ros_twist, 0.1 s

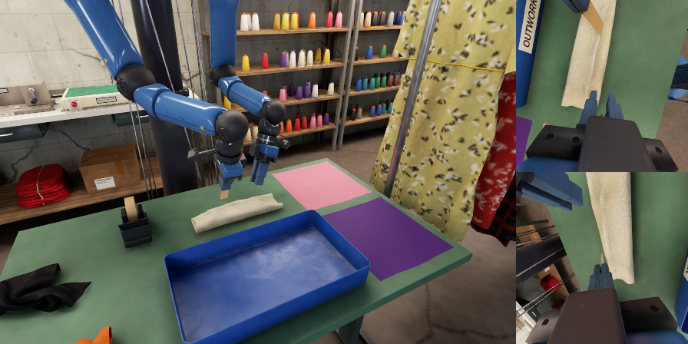R 407 57 115, -39 -1 -92, 92 -1 -39, 2. L 353 183 69, 17 -35 -92, -99 -6 -16, 20. Base. Camera 1084 -148 548, -79 36 -49, 42 91 -1

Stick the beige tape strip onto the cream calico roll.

right_twist: {linear: {x: -0.011, y: 0.059, z: -0.053}, angular: {x: 0.02, y: 0.24, z: 0.01}}
right_gripper: {position: 0.003}
left_twist: {linear: {x: 0.000, y: 0.000, z: 0.000}, angular: {x: 0.00, y: 0.00, z: 0.00}}
left_gripper: {position: 0.015}
cmd_vel: {linear: {x: 0.000, y: 0.000}, angular: {z: 0.00}}
